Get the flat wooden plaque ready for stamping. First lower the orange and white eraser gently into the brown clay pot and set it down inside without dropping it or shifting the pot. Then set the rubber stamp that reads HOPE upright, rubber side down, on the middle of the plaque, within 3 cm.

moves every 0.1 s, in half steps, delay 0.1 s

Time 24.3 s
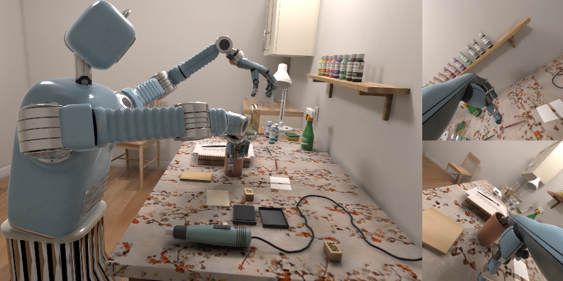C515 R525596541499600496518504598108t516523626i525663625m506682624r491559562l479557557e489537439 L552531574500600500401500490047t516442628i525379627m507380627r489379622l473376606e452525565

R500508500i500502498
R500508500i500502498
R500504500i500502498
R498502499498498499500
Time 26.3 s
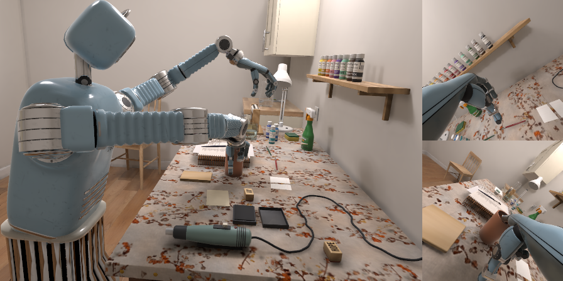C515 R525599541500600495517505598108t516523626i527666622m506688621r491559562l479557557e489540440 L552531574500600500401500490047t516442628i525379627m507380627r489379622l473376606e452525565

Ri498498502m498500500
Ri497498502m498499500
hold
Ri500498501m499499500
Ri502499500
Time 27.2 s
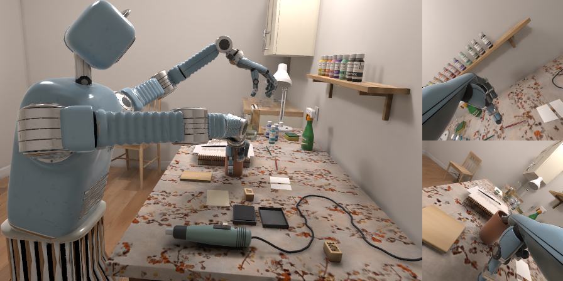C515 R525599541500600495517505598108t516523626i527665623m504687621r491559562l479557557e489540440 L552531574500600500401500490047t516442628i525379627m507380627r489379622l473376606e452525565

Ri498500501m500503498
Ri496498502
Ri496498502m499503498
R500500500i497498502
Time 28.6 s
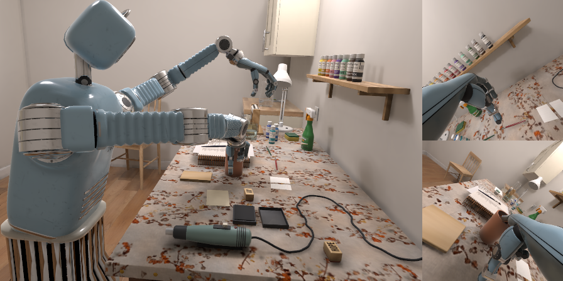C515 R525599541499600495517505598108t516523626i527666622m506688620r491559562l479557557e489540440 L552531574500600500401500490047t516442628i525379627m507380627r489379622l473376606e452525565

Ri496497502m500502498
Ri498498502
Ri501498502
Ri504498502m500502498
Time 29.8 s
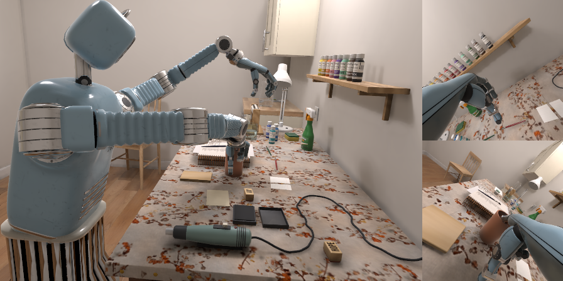C515 R525599541499600495517505598108t516523626i526667622m507688618r491559562l479557557e489539440 L552531574500600500401500490047t516442628i525379627m507380627r489379622l473376606e452525565

R501492498i498496502
R501492498i501497502m500501499
R499492497i502499501m500501499
Ri502501500
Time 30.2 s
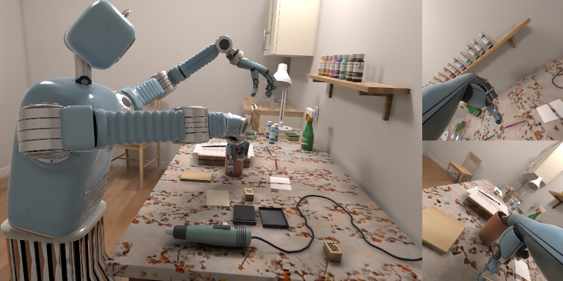C515 R525597541500600495517505598108t516523626i523664623m507689616r491559562l479557557e489539440 L552531574500600500401500490047t516442628i525379627m507380627r489379622l473376606e452525565

Rm500501499
R498498499
Rm500500499
Rm500500499
hold
R501498498
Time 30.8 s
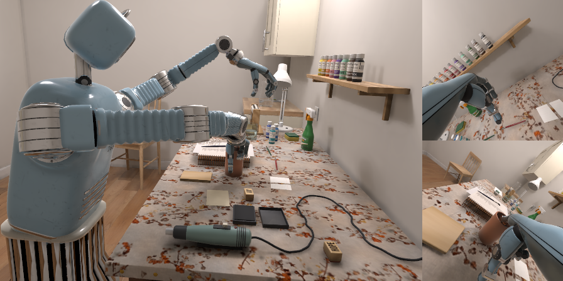C515 R525597541500600495517505598108t516523626i525664623m507689614r491559562l479557557e489538439 L552531574500600500401500490047t516442628i525379627m507380627r489379622l473376606e452525565

R499494497
R500486496
R499474493502500501500
R497460490504498500500e511466483
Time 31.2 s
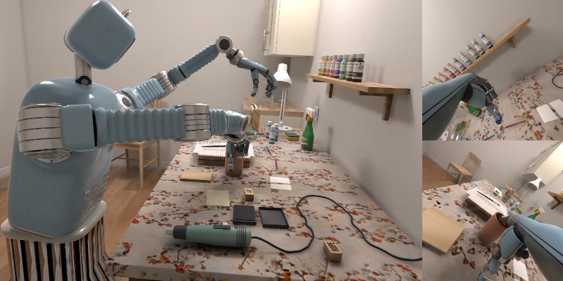C515 R525594540499600496517505598108t516523626i525664623m507689614r491559562l479557557e490536438 L552531574500600500401500490047t516442628i525379627m507380627r489379622l473376606e452525565

R500448489504498500500e507454481
R500442489504498500500
R499440491504498500500
R499448493504498501500
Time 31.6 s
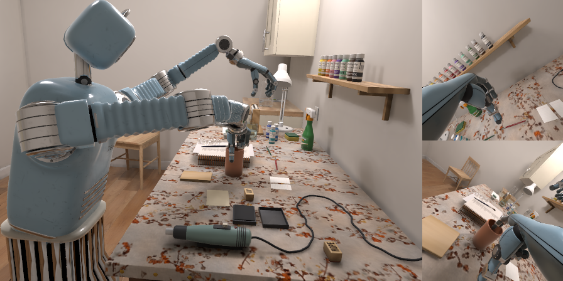C515 R525584538500600499516501599108t516523626i525664623m507689614r491559562l479557557e492529434 L552531574500600500401500490047t516442628i525379627m507380627r489379622l473376606e452525565

R500462496502498501500
R499478497
R501490498
hold
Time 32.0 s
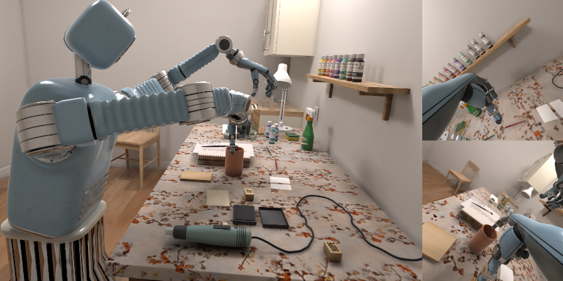C515 R525577538500600500515500599108t516523626i525664623m507689614r491559562l479557557e492524432 L552531574500600500401500490047t516442628i525379627m507380627r489379622l473376606e452525565

hold
R499486497502502501500t500503500i500487504m500481509r499500511l501501509
R499472491502506501500t500508502i500479504m500454513r498523546l498522541
R509464473501514498500t500510502r498566558l493571547
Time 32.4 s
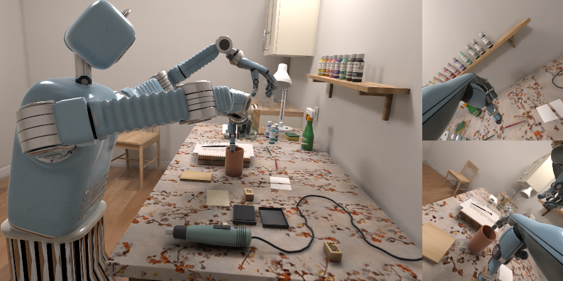C515 R525575538500600501516499599108t516525627i525656626m507677620r490559569l479557564e492524432 L552531574500600500401500490047t516442628i525379627m507380627r489379622l473376606e452525565

R515468452501520498500t500510500i500487500e493410463
R530484426501528498500t500513500i500488500m500487501e474380464
R544504401500534500500i500488500m500488500e463386468
R551514389500536500500i500487500m500488500e464410472
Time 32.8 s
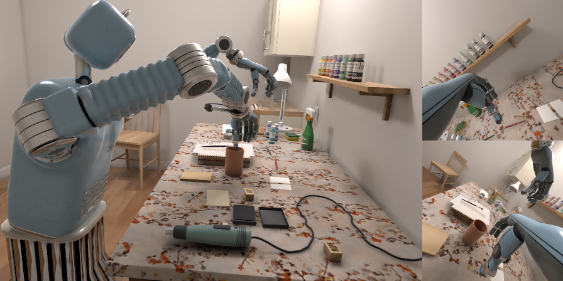C515 R530570525501600501533498594082t516539628i525636627m507639627r489624623l472627607e490506425 L552531574500600500401500490047t516442628i525379627m507380627r489379622l473376606e452525565

R554518386501536498500i500495500m500488500r500501500e465430480
R551518389501536498500t500504498i500495500m500495500
R551520389498538499500t500505499i500497500m500495500
R550520391498536499500t500511500
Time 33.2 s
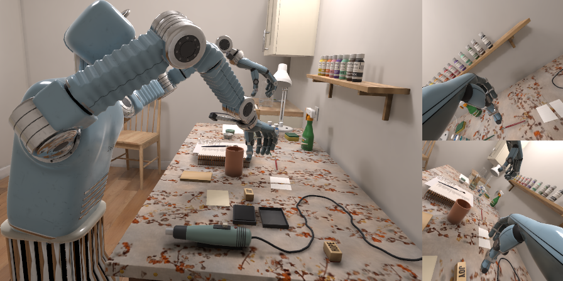C515 R543575498503600503561496579065t516545628i525626627m507627627r489625623l472628607e482488418 L552531573500600500401500490047t516442628i525379627m507380627r489379622l473376606e452525565

R549520393499536497500t500502500i500497500m500497500e494484478
R549520393499534497500t500504500i500499500m500499500e504494469
R549522395498534499500i500498500m500499500e507500466
R548522396500534500500t500507500i499496500m500498500e510506463
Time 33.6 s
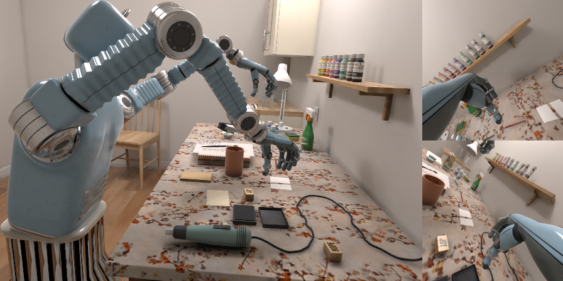C515 R555578474505600503580494559056t516551628i525624627m507624627r489625623l472628607e482486411 L552531574500600500401500490047t516442628i525379627m507380627r489379622l473376606e452525565

R549522395500534500500t500501500i499500500m500499500e514512454
R549520393501534498500t500501500i500502500m500501500e519520443
R549520393501536498500e519526441
R549520393501536498500e519532437
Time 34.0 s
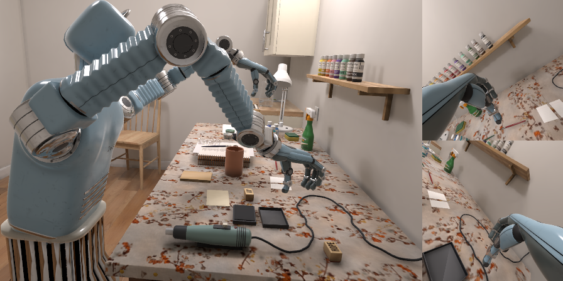C515 R565582453506600503592493539054t516553628i524623627m507624627r489625623l472628607e485489402 L552531574500600500401500490047t516442628i525379627m507380627r489379622l473376606e452525565

R549520393499534497500e519540430
R548522396501534498500e518546434
R544526408501532498500e518552440
R531534433501526498500e518556451 L500500500
